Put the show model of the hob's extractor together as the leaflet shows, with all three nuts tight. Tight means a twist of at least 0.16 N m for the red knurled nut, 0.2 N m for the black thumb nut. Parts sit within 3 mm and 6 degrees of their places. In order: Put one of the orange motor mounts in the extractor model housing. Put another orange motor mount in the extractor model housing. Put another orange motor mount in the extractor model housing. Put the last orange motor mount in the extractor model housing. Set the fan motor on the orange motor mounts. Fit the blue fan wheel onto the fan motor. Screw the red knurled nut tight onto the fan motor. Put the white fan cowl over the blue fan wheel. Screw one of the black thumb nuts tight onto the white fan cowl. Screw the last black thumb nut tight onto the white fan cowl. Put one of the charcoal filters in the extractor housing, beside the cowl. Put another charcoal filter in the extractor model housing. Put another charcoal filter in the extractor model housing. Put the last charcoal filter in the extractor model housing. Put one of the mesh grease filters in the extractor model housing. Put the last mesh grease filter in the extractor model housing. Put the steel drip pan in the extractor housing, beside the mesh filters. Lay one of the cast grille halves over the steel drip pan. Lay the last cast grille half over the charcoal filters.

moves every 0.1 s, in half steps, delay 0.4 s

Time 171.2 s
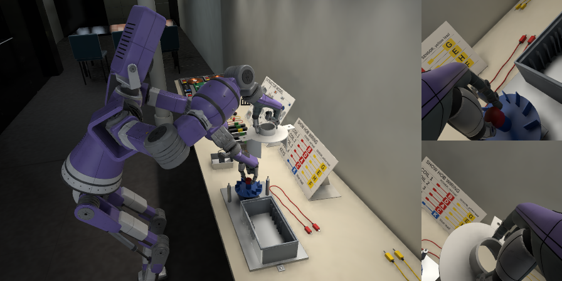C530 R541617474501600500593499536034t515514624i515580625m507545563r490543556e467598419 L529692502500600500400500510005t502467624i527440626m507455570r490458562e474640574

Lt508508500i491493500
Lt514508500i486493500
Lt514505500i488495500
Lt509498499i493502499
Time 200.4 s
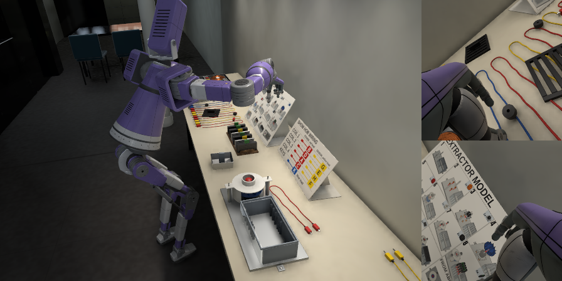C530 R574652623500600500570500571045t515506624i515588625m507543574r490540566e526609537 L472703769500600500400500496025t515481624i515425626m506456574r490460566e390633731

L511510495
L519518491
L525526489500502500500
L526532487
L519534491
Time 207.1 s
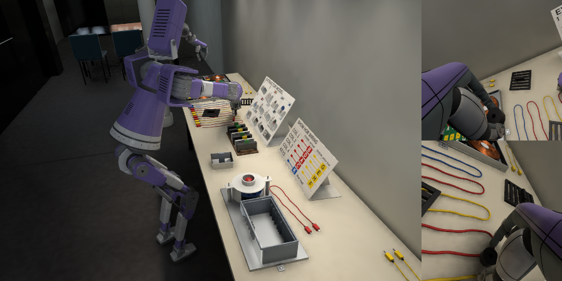C530 R527715720500600500533500595025t515519624i515574625m507544574r490540566e515640628 L478628751501600500412501453012t516473624i516437626m507455563r490458556e387609733

Rt500503500i500496500
Rt500503500i500496500
Ri500496500
Rt500503500i500496500
Rt500503500i500496500
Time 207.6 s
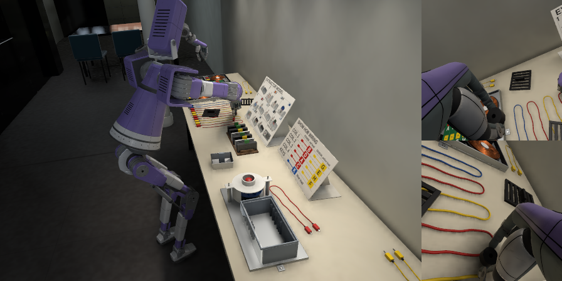C530 R527715720500600500533500595019t515524624i515571625m507544574r490540566e515640628 L478628751501600500412501453012t516473624i516437626m507455563r490458556e387609733

Rt500499500i499500500
Rt500505499i501494498m500500499r500500499
Rt501512497i502488496m500500497r500500497
Rt501517495i502484495
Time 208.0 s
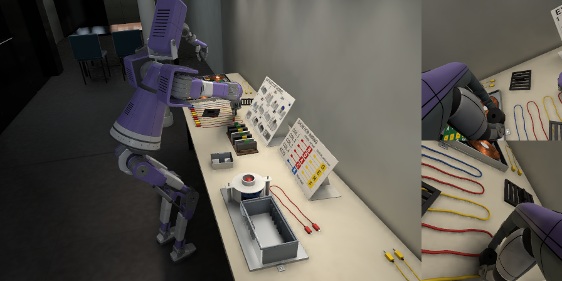C530 R527715720500600500533500595014t515526624i515566625m507544574r490540566e515640628 L478628751501600500412501453012t516473624i516437626m507455563r490458556e387609733

R501490498i502486496m500500497r500500497
R503472495i502485496m500500497r500500497
R512452479500496500500t501515496m500500497r500500497
R525440454500490500500m500500497r500500497
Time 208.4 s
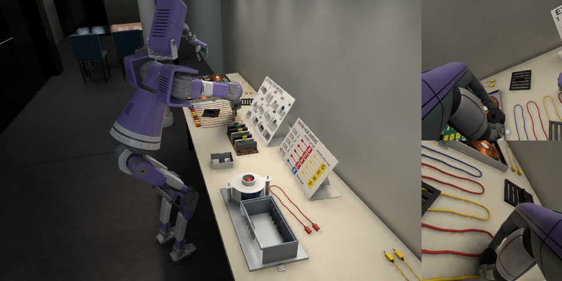C530 R527715720500600500533500595012t515527624i516564625m507544573r490540565e515640628 L478628751501600500412501453012t516473624i516437626m507455563r490458556e387609733

R536434435499486502500i503484495m500500497r500501497e565454426
R542430424499484502500e562450419
R542432424499484502500m500500497r500501498e552454417
R544430421499484502500e544456414
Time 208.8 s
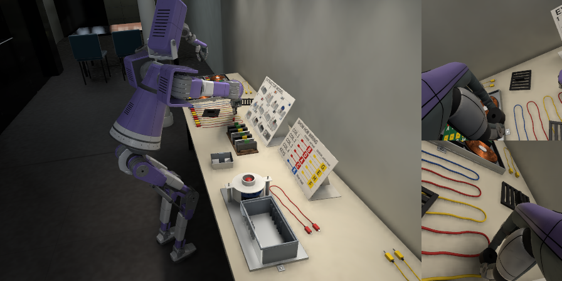C530 R528710719500600500532500595011t516529624i515564625m507544569r490540561e518637625 L477628751501600500412501453012t516473624i516437626m507455563r490458556e387609733

R542430420499484502500m500500497r500501498e536462415
R542430420499484502500e529462415
R544430421499482502500e522466417
R544432421499482502500e516470423
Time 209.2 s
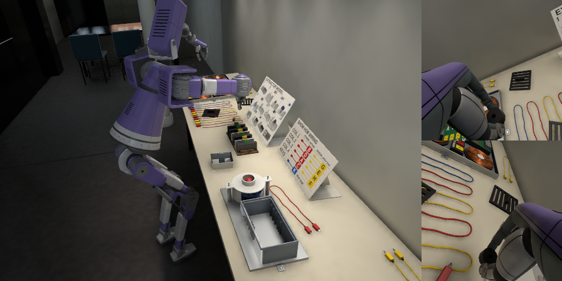C530 R536696705501600500522500598011t516528624i516564625m507544566r490541558e531628609 L478628751501600500412501453012t516473624i516437626m507455563r490458556e387609732

R544430421499484502500e510472424
R545434416499484502500e506476426
R543436418499484502500e501480430
R543436418499484502500e497482434
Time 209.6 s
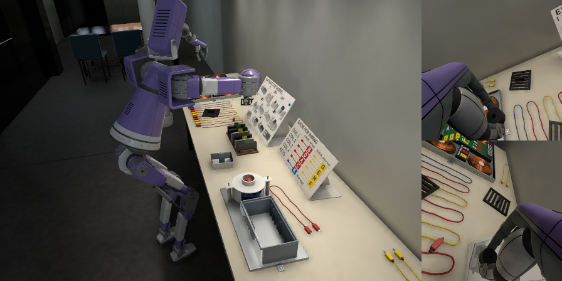C530 R546681687501600500509500600011t516528624i516564625m507544563r490542556e537619588 L478628751501600500412501453012t516473624i516437626m507455563r490458556e387609733

R546436418499484502500e496482443
R547438416500482500500e493484444
R546440415500482500500e493484451
R547442416499484502500
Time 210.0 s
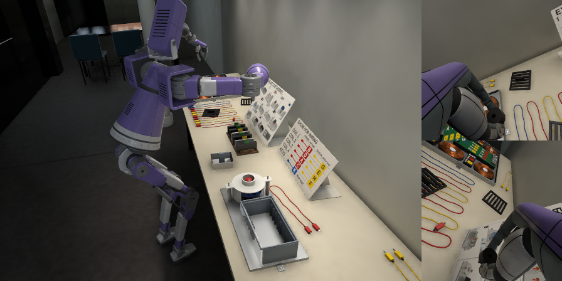C530 R553669672500600500500500600011t516528624i516564625m507544563r490542556e538616576 L478628751501600500412501453012t516473624i516437626m507455563r490458556e387609733

R549440414499484502500
R547442413499484502500
R547442413499484502500
R547444413499484502500
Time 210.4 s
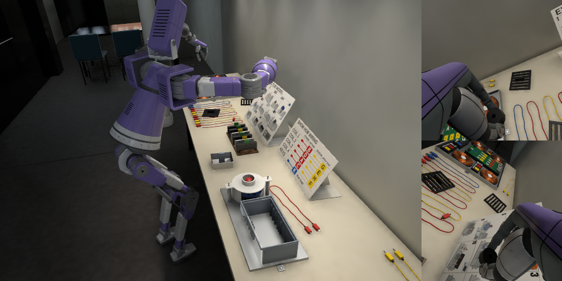C530 R562656655501600500488500599011t516528624i516564625m507544563r490542556e537613565 L478628751501600500412501453012t516473624i516437626m507455563r490458556e387609733

R547448416500484500500e500474497
R544458421498484499500
R535478437498486499500
R518510464497488500500
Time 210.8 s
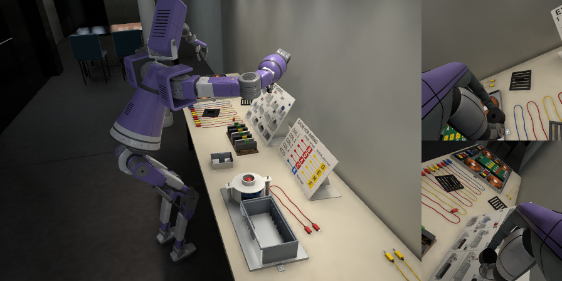C530 R572644638500600500477500597011t516528624i516564625m507544563r490542556e536610559 L478628751501600500412501453012t516473624i516437626m507455563r490458556e387609733

R508522486
R502516497
hold
R500502500500500500500
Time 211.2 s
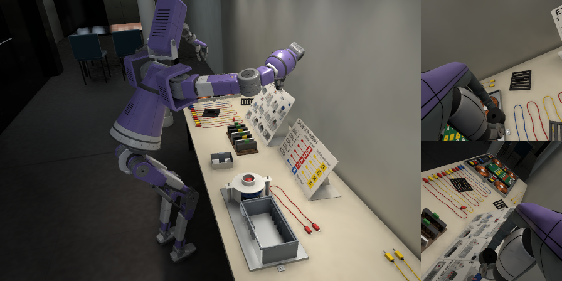C530 R580636622500600501467499594011t516528624i516564625m507544563r490542556e535606558 L478628751501600500412501453012t516473624i516437626m507455563r490458556e387609732

hold
hold
B498498496
B491493486
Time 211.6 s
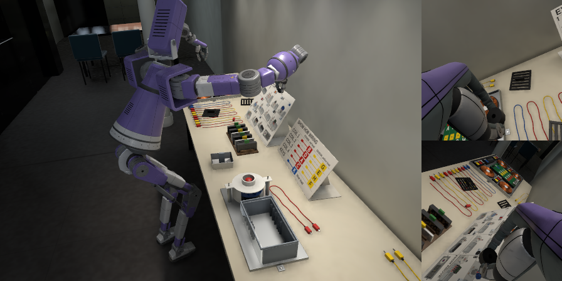C530 R581639620500600500464500593011t516528624i516564625m507544563r490542556e535607559 L478628751501600500412501453012t516473624i516437626m507455563r490458556e387609732

B482486470
B472479454
B464474442
Lt503483495r500499500 B458470433
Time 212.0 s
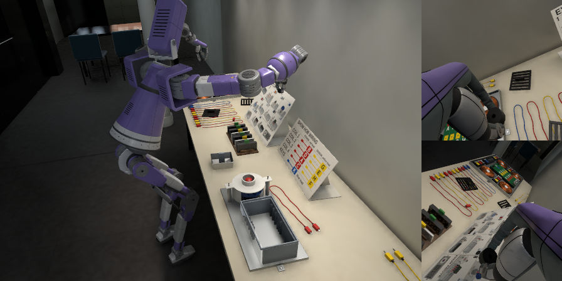C530 R581639620500600500464500593011t516528624i516564625m507544563r490542556e535607558 L478628751501600500412501453012t516473624i516437626m507455563r490458556e387609732

B455469428
B454468426
B456469428
B461473437
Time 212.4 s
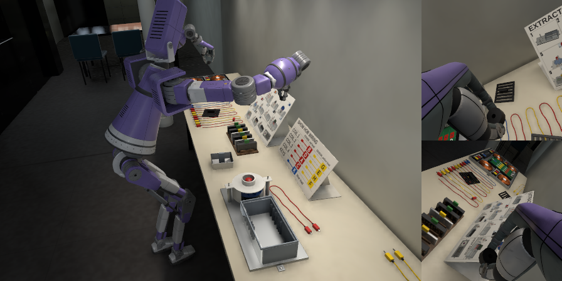C530 R578639588500600500475500597011t516528624i516564625m507544563r490542556e525607533 L491628731501600500407500464012t516473624i516437626m507455563r490458556e399609723

B468477447
B476483460
B486489476
hold
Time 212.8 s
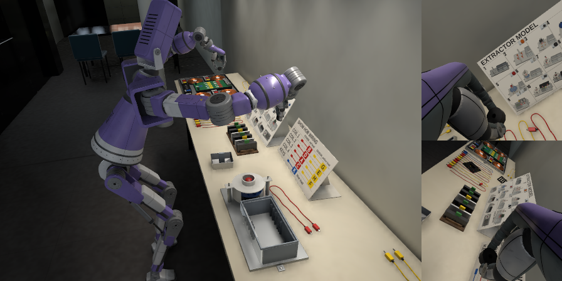C530 R563639534500600500495500600011t516528624i516564625m507544563r490542556e500607491 L506627691501600500401501484012t517473624i516437626m507455563r490457556e415609703

hold
R504500505
hold
hold
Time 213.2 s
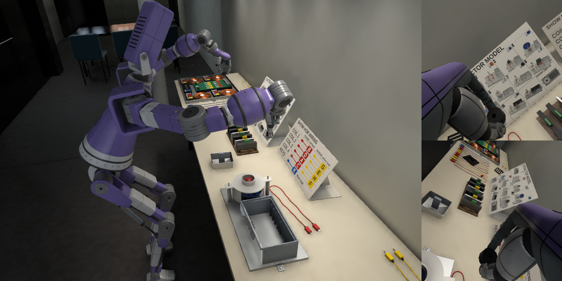C530 R549639505500600500507500600011t516528624i516564625m507544563r490542556e481607470 L512627667501600500400501496012t517473624i516437626m507455563r490457556e422609690

hold
hold
hold
R500516500 Lt501484495
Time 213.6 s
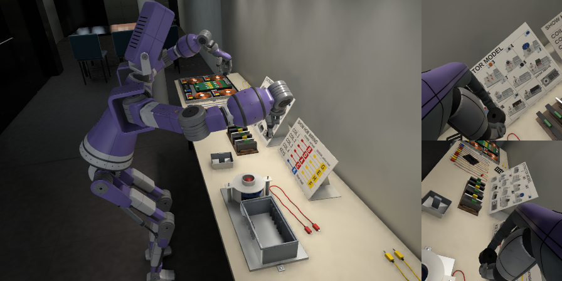C530 R549639505500600500507500600011t516528624i516564625m507544563r490542556e481607470 L512628668501600500400501496012t517473624i516437626m507455563r490457556e423609690

R500536500
R499564502
R500580503
R500596503
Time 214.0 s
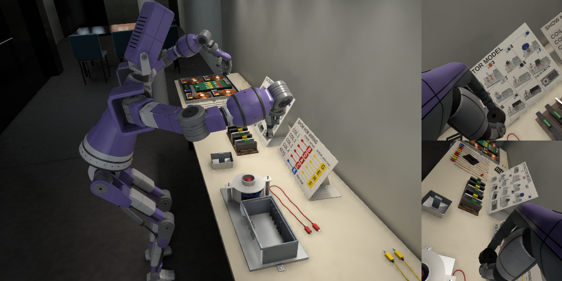C530 R549639505500600500507500600011t516528624i516564625m507544563r490542556e481607470 L512628668501600500400501496012t517473624i516437626m507455563r490457556e423609690

R500598503
R500602503e497534498
R500598503e499530502
R499594504t503515496m500501500r500501500
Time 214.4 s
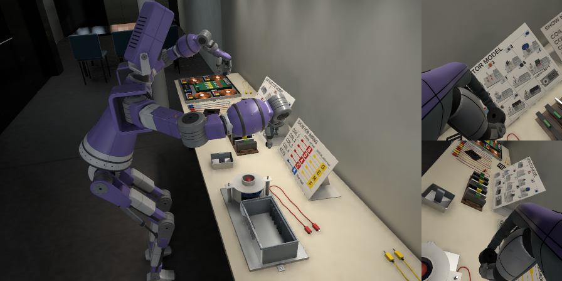C530 R549652505500600500508500600011t516528624i516564625m507544563r490542556e480612468 L512628668501600500400501496012t517473624i516437626m507455563r490457556e423609690

R499584504500498500500
R500564503
R500540500
R500518500t500515496
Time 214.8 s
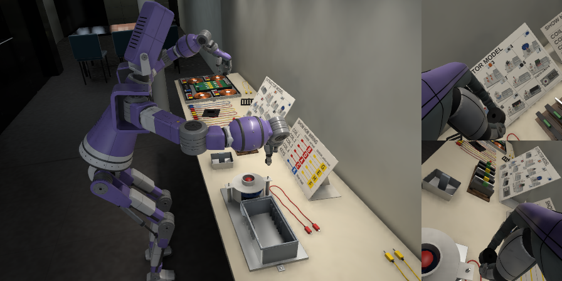C530 R549673506500600500508500600011t516528624i516564625m507544563r490542556e480620468 L512628668501600500400501496012t517473624i516437626m507455563r490457556e423609690

hold
hold
R500500500
R500502500 Lt500484496i502517494
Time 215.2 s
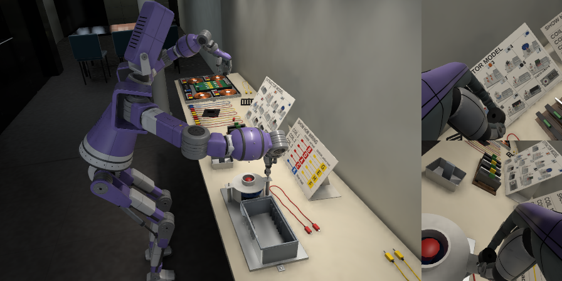C530 R549685506499600500507500600011t518529624i516564625m507545563r490543556e480625470 L512628668501600500400501496012t517473624i516437626m507455563r490457556e423609690

R502504501
R503508502
R503510502500500497500
R502512501
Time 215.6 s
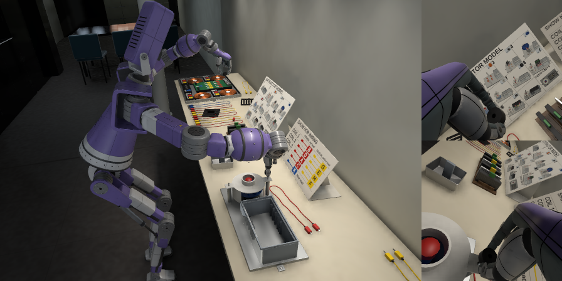C530 R549685506500600500507500600011t517529624i516564625m507545563r490543556e481626470 L512628668501600500400501496012t517473624i516437626m507455563r490457556e423609690

R500512500
R500512500
R500512500
R500512500t499515496
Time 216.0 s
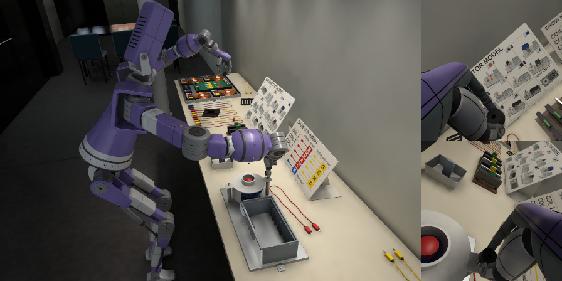C530 R550687507500600500507500600011t517529624i516564625m507545563r490543556e481626470 L512628668501600500400501496012t516473624i515438625m507455563r490457556e423609690

R500512500
R500508500
hold
hold
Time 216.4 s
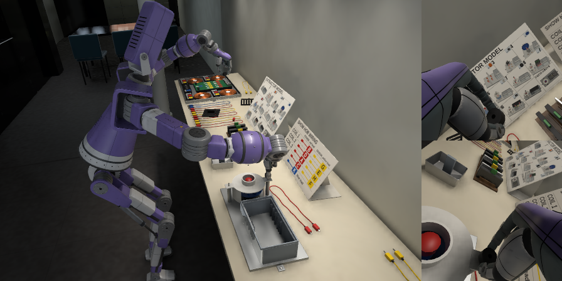C530 R550689507501600500507500600011t517529624i516564625m507545563r490543556e481627471 L512628668501600500400501496012t516473624i515438625m507455563r490457556e423609690

R500504500499500502500t500509498i501490497
R500506497500500503500t500502500i500498500
R499506494t500499500i500501500
R499506492t500499500i500502500
R498504489t500498500i500501500
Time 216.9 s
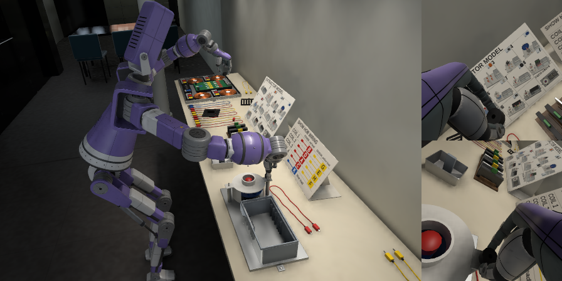C530 R550690507501600500507500600011t516528624i516564625m507545563r490543556e481628471 L512628668501600500400501496012t516473624i515438625m507455563r490457556e423609690

R498500486t500497500i500501500
R499500484t500492500i501505500m500499503r500499503
R499502484t500488500i501511499m500499506r500499505
R499502484t500489500i501510499r500499505
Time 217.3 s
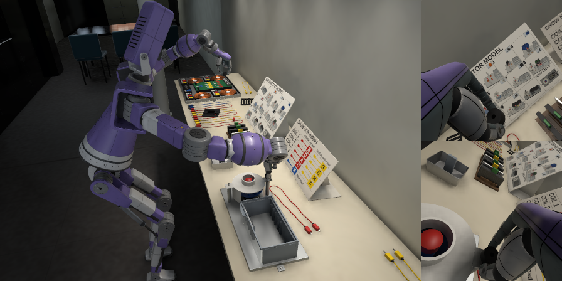C530 R549691506500600500507500600015t516527624i515568626m507545563r490543556e481628471 L512628668501600500400501496012t516473624i515438625m507455563r490457556e423609690

R500502486i500508499m499500506r500499505
R512500486m499500505r500499504
R522500486m500500505r500498504
R524500480i499497500
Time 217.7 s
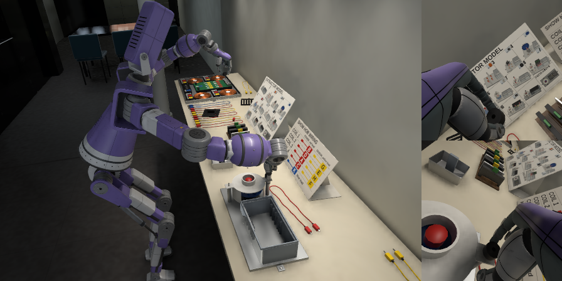C530 R549691503500600500507500600030t516517624i516580625m507544567r490542560e481628471 L512628668501600500400501496012t516473624i515438625m507455563r490457556e423609690

R516500474i499495500
R501498471i499494500
R490498473i500493500
R478500479i501493500e479490471
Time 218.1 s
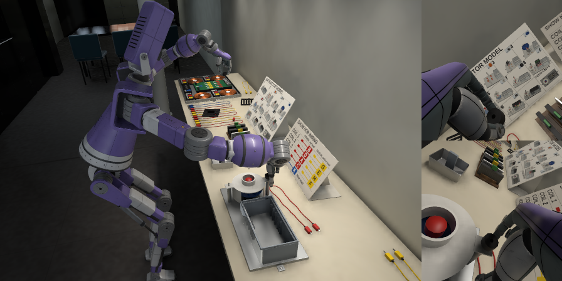C530 R552691501499600500507500600038t515513624i516587625m506544574r490540565e482629473 L512628668501600500400501496012t516473624i515438625m507455563r490457556e423609690

R468502487i503493501
R461502499i503494501
R462504512
R474502523i501503501
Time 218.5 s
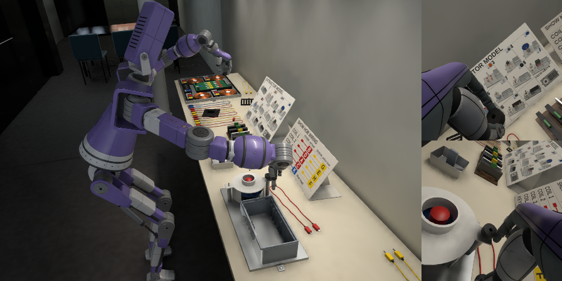C530 R552691495500600500507500600037t516513624i513585624m507544574r490540566e483629474 L512628668501600500400501496012t516473624i515438625m507455563r490457556e423609690

R486502527i501504500
R499500529i500505500
R510500527i500504500
R522500521i499505500
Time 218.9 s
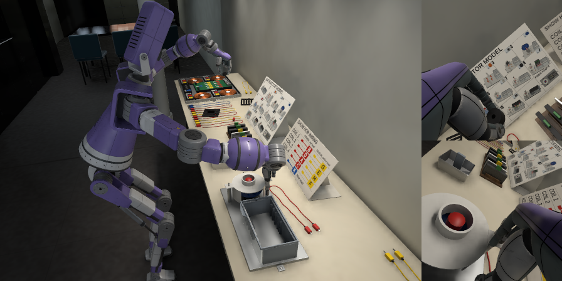C530 R545691495500600500507500600032t515513624i516575625m507544574r490540566e478627467 L512628668501600500400501496012t516473624i515438625m507455563r490457556e423609690

R531500512i498506500
R536500501i498504500
R534500490i498500500
R525498479i498497500
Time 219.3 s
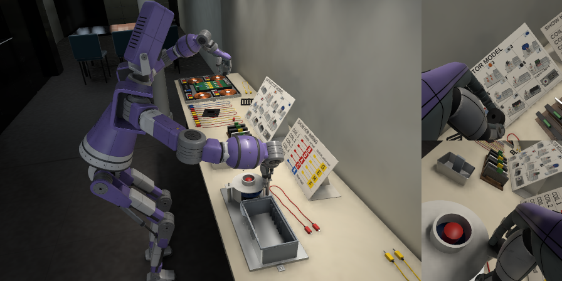C530 R545691501499600500506500600033t515513624i517578625m507544574r490540566e477627466 L512628668501600500400501496012t516473624i515438625m507455563r490457556e423609690

R514498473i498495500
R502500472i499494500
R490502473i500493500
R476502478i502494500
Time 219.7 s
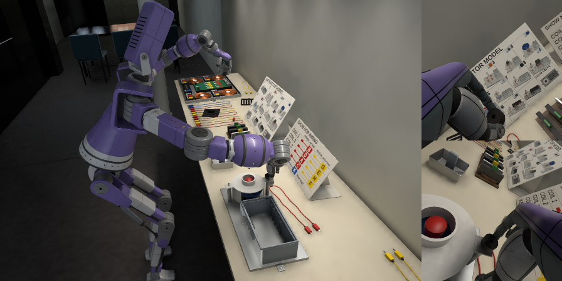C530 R552691501499600500506500600038t516513624i515586625m507544574r490540566e482628473 L512628668501600500400501496012t516473624i515438625m507455563r490457556e423609690

R467502484i502493500
R461502499i503495500
R464502513
R474502523i502503500e480490476
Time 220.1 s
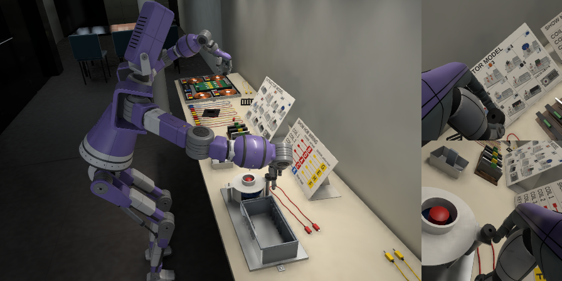C530 R552691496500600500507500600037t516513624i513584625m507544574r490540566e484629475 L512628668501600500400501496012t516473624i515438625m507455563r490457556e423609690

R486502527i501505500
R500498527i500505500
R510500524i499505501
R522498521
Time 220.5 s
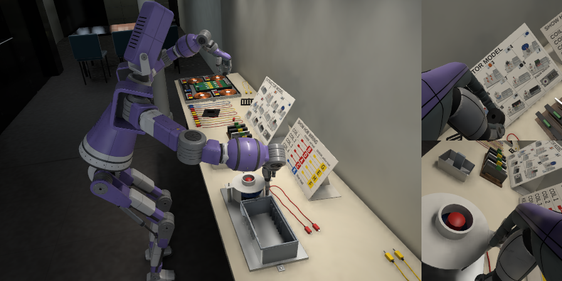C530 R545691495500600500507500600032t515513624i516575625m507544574r490540566e477628467 L512628668501600500400501496012t516473624i515438625m507455563r490457556e423609690

R531500515i498505500
R536500501i498503500
R535500488i497500500
R525500479i498497500
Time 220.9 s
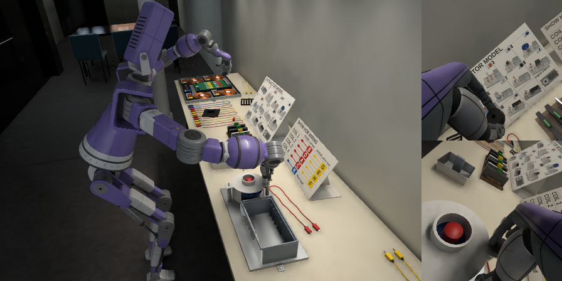C530 R545691500499600500506500600034t515513624i517579626m507544574r490540566e477627466 L512628668501600500400501496012t516473624i515438625m507455563r490457556e423609690

R514500473i499495500
R500500473
R489500475i501495499
R478502479i502495499
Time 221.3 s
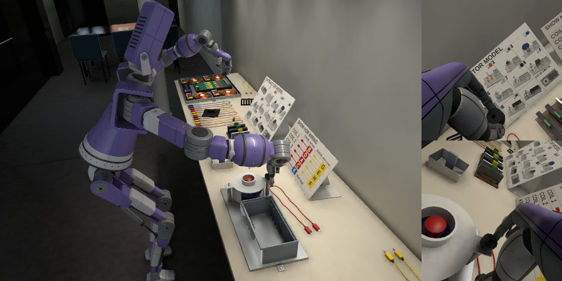C530 R552691501499600500506500600037t515513624i514586626m507544574r490540566e483628473 L512628668501600500400501496012t516473624i515438625m507455563r490457556e423609690

R470502486i502496500
R461500499
R463500511i502501501
R474502523
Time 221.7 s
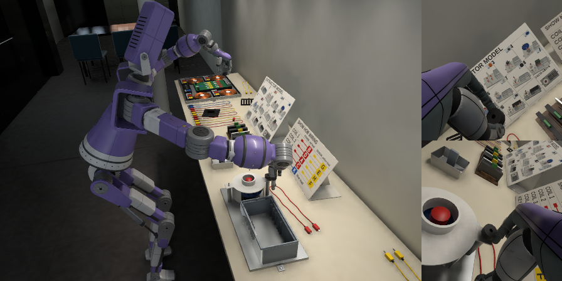C530 R552691495500600500507500600036t516513624i513582625m507544574r490540566e483628474 L512628668501600500400501496012t516473624i515438625m507455563r490457556e423609690

R486502527i501505500
R499500529i501505500
R510500527i500505500
R522500521
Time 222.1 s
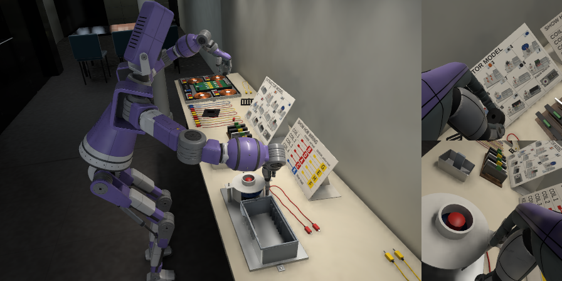C530 R545691495500600500507500600032t515513624i515576625m507544574r490540566e477628467 L512628668501600500400501496012t516473624i515438625m507455563r490457556e423609690

R531498512i498505500e528496530
R536498501
R533500492
R520502489i498497500
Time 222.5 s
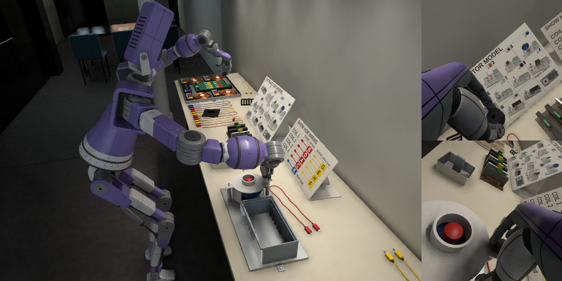C530 R545691501499600500506500600034t515513624i517579625m507544574r490540566e477628466 L512628668501600500400501496012t516473624i515438625m507455563r490457556e423609690

R507500493i499496500
Ri500495500
hold
R501500498i500494500
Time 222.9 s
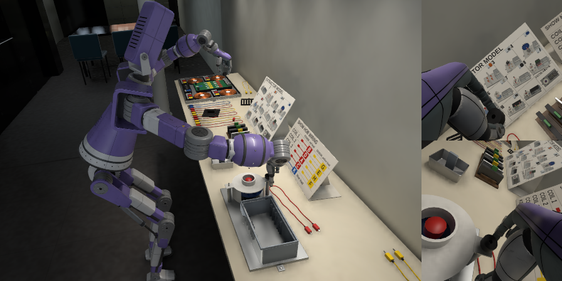C530 R552691501499600500506500600037t515513624i515585625m507544574r490540566e483628473 L512628668501600500400501496012t516473624i515438625m507455563r490457556e423609690

R504500488i501494500 Lt502482495i503515495
R506500477i501493500
R501500471
R491500471i501492500
R477500477i502492500
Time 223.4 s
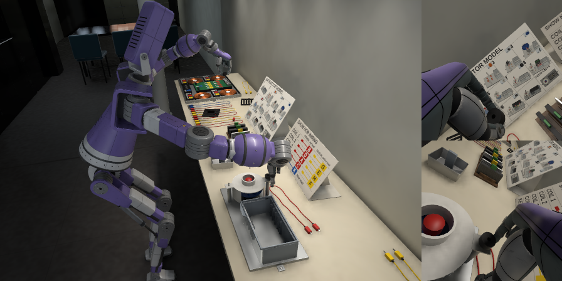C530 R552691501500600500507500600037t516513624i514584625m507544574r490540566e483628474 L512628668501600500400501496012t516473624i515438625m507455563r490457556e423609690

R466502486
R464502499
R467502511i502503501
R478500521i501504501
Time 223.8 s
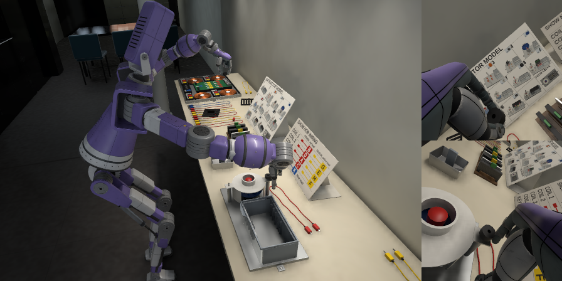C530 R552691496500600500507500600035t516513624i513580625m507544574r490540566e482628473 L512628668501600500400501496012t516473624i516437626m507455563r490457556e423609690

R484500526i500505500
R499500526i500505500
R511500525i499506500
R522500521
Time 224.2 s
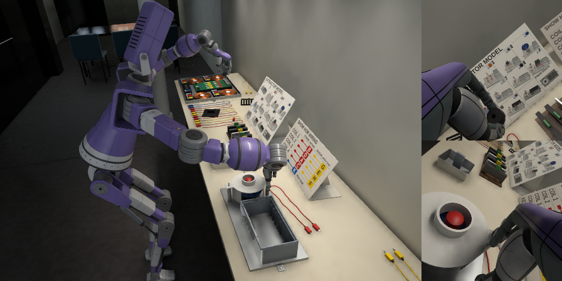C530 R546691495500600500507500600031t515513624i516574625m507544574r490540566e478628467 L512628668501600500400501496012t516473624i516437626m507455563r490457556e423609690

R530498514i498504500
R534500500
R534500487i497499499
R526500477i498497499
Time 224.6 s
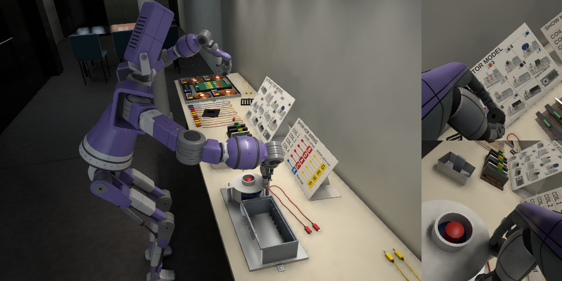C530 R545691500499600500507500600033t515513624i517578626m507544574r490540566e477628467 L512628668501600500400501496012t516473624i516437626m507455563r490457556e423609690

R517500473i499494500
R501500474i500494500
R489500475i501494500 Lt503483495
R478500479
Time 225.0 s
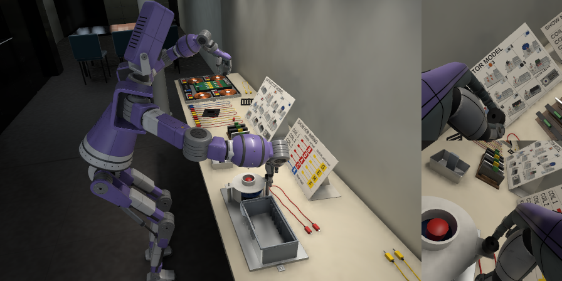C530 R551691501499600500506500600037t515513624i515586625m507544574r490540566e482629473 L512628668501600500400501496012t516473624i516437626m507455563r490457556e423609690

R470500486i502497500e472490463
R463502501
R465500512i502502501
R475502521
